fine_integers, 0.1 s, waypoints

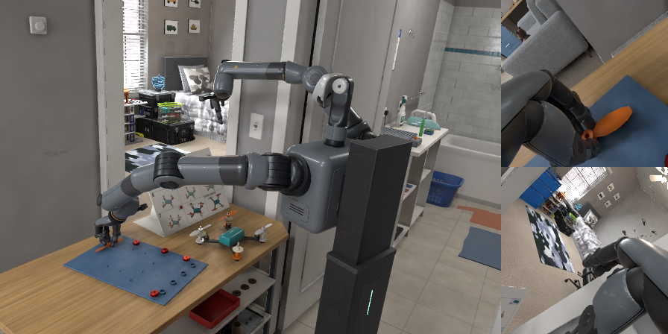R 685 -26 470, 24 -36 -90, 86 -36 37, 96, tips 17 -13 122, 29 106 123, 6 107 125, -18 107 121. L 650 474 23, 1 2 -100, -95 -32 -2, 11, tips 17 -30 123, 24 -57 124, 6 -57 124, -13 -40 66. Base. Camera -689 1024 828, 70 -64 -32, -65 -75 8
68510,-2642,47016,22770,14476,168,9600,1686,-1272,12193,2906,10599,12348,560,10703,12460,-1797,10682,12107,64971,47388,2295,-25277,18215,4,1077,1668,-3003,12347,2440,-5710,12446,560,-5748,12419,-1309,-4003,6629,0,0,0

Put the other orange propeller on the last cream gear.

68582,-2635,46966,22654,14586,73,9600,1682,-1267,12195,2905,10594,12351,560,10697,12462,-1797,10676,12109,64827,47252,3865,-25273,18201,-3,0,1756,-4133,12073,2440,-5210,12246,560,-5287,12228,-1309,-4001,6342,4,2,-3
